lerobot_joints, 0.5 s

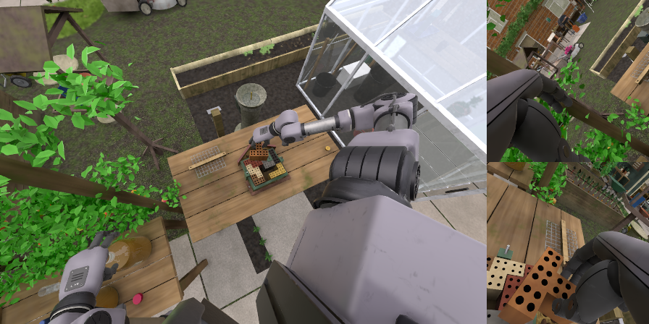R joints -45 65 117 54 -23 -8, 308 -421 194, 0 1 -100, 86 51 1, 25, tips 16 27 124, 22 67 125, 5 67 125, -12 43 55, -28 40 51. L joints 11 5 135 32 -96 -33, 480 200 422, 34 -2 -94, -63 74 -24, 72, tips 15 -4 124, 24 -90 126, 5 -90 125, -11 -40 66, -27 -38 59. Torso joints 667. Base. Head -60 69. Camera 188 -49 954, 18 -31 -93, -87 -50 0
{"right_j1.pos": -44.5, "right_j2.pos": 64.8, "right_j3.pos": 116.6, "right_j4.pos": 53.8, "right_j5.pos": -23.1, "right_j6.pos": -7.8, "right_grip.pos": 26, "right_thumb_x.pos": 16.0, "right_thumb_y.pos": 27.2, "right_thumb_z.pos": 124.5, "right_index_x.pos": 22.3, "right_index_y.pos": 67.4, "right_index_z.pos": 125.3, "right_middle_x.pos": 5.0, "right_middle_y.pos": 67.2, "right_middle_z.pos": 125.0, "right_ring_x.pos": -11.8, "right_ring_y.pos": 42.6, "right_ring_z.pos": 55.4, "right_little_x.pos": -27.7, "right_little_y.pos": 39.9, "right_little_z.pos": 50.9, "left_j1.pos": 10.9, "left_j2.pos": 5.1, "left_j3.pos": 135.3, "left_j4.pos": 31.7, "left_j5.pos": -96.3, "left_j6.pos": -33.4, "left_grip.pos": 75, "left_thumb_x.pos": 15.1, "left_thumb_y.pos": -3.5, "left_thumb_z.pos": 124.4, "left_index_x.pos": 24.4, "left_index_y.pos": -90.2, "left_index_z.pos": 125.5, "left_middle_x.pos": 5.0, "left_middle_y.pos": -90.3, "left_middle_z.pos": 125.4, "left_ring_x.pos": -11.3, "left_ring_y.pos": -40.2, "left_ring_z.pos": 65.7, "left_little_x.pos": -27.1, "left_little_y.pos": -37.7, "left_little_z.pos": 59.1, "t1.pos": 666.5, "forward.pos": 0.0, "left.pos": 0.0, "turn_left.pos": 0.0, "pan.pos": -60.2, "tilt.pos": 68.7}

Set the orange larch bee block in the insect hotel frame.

{"right_j1.pos": -51.7, "right_j2.pos": 53.0, "right_j3.pos": 120.1, "right_j4.pos": 8.8, "right_j5.pos": -25.9, "right_j6.pos": 39.1, "right_grip.pos": 11, "right_thumb_x.pos": 18.0, "right_thumb_y.pos": 55.2, "right_thumb_z.pos": 114.5, "right_index_x.pos": 21.3, "right_index_y.pos": 51.5, "right_index_z.pos": 120.4, "right_middle_x.pos": 5.0, "right_middle_y.pos": 54.2, "right_middle_z.pos": 120.1, "right_ring_x.pos": -11.6, "right_ring_y.pos": 42.2, "right_ring_z.pos": 55.7, "right_little_x.pos": -27.4, "right_little_y.pos": 39.6, "right_little_z.pos": 51.1, "left_j1.pos": 10.9, "left_j2.pos": 5.2, "left_j3.pos": 135.3, "left_j4.pos": 31.7, "left_j5.pos": -96.3, "left_j6.pos": -33.4, "left_grip.pos": 75, "left_thumb_x.pos": 15.0, "left_thumb_y.pos": -3.8, "left_thumb_z.pos": 124.4, "left_index_x.pos": 24.0, "left_index_y.pos": -90.0, "left_index_z.pos": 125.5, "left_middle_x.pos": 5.0, "left_middle_y.pos": -90.1, "left_middle_z.pos": 125.4, "left_ring_x.pos": -11.4, "left_ring_y.pos": -40.2, "left_ring_z.pos": 65.8, "left_little_x.pos": -27.4, "left_little_y.pos": -38.1, "left_little_z.pos": 59.0, "t1.pos": 666.6, "forward.pos": 0.0, "left.pos": 0.0, "turn_left.pos": 0.0, "pan.pos": -60.1, "tilt.pos": 68.7}
